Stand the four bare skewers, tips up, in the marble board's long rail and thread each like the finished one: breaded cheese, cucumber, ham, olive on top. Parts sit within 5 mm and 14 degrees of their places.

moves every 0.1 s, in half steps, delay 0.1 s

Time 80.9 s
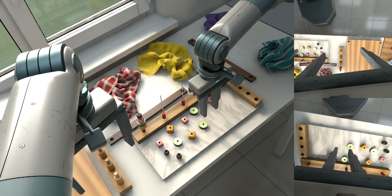C549 R524678380500600501419501441039e589600433 L460621310500600500431500428128e483549228

R484512482
hold
R500500498500500502500
hold
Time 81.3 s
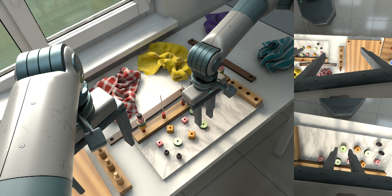C549 R520681376501600500419501441039e584602430 L460621310500600500431500428128e483549228

R502498500
hold
R502506500
R502522500
R502536500
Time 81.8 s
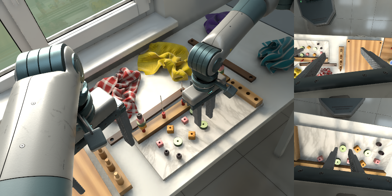C549 R520682376500600500419500441039e584603430 L460621310500600500431500428128e483549228

R502544500
R502540500500500500497
R504528501
R504514501500500502497
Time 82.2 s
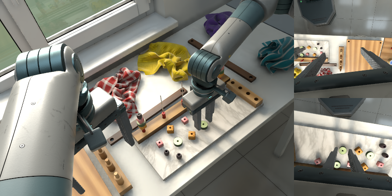C549 R519688376500600500419500441036e583607430 L460621310500600500431500428128e483549228

hold
R502500500500500502497
hold
R502500500500500500497
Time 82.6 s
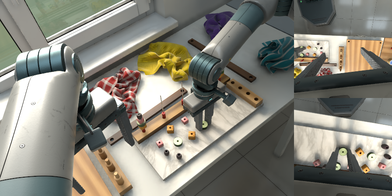C549 R520690376499600500419500441030e583608431 L460621310500600500431500428128e483549228

hold
hold
hold
R502492500
R502480500
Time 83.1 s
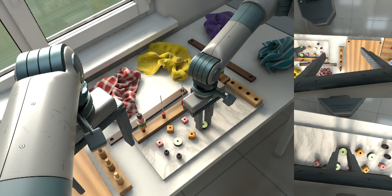C549 R520690376499600500419500441028e583608431 L460621310500600500431500428128e483549228

R503456504
R504428515
R504408533e527444506
R505398555
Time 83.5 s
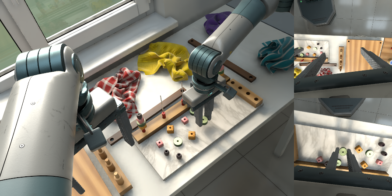C549 R520682377499600500419500441028e584605431 L460621310500600500431500428128e483549228

R504394573
R507396586
R506400592
R507404596
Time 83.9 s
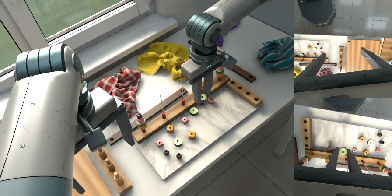C549 R520665389499600500419499441028e592596433 L460621311500600500431500428128e483549228

R505410596
R506418594
R505438581
R506464563
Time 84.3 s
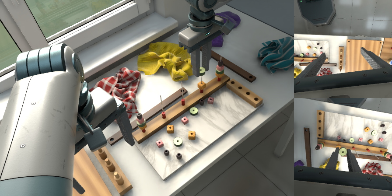C549 R520649407499600499419499441028e601590436 L460621311500600500431500428128e483549228

R505484539
R504494519
hold
R502498502
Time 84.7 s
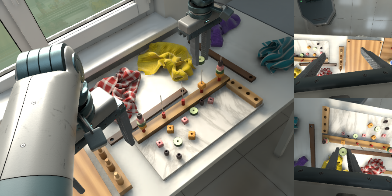C549 R521648411500600500419499441028e602589436 L460621311500600500431500428128e483549228

hold
hold
R507512493
R512524485e502506502
R512534487
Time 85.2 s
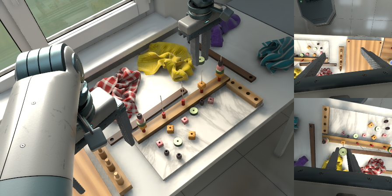C549 R521649411500600500419500441028e602590437 L460621311500600500431500428128e483549228

R507540493
R504552497
R504566499
R504582501
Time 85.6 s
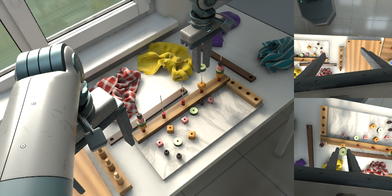C549 R522656410500600500419500441028e603592437 L460621310500600500431500428128e483549228

R504588501
R502576498
R502556498
R502530498
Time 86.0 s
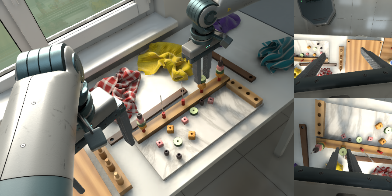C549 R522670410500600500419500441028e602600439 L460621311500600500431500428128e483549228

R502514498500500500511
hold
hold
hold
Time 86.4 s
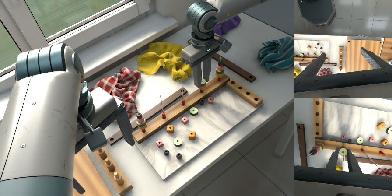C549 R522673410500600500419500441028e602602440 L461621310500600500431500428128e483549228

hold
hold
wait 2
R509490493
R514482484
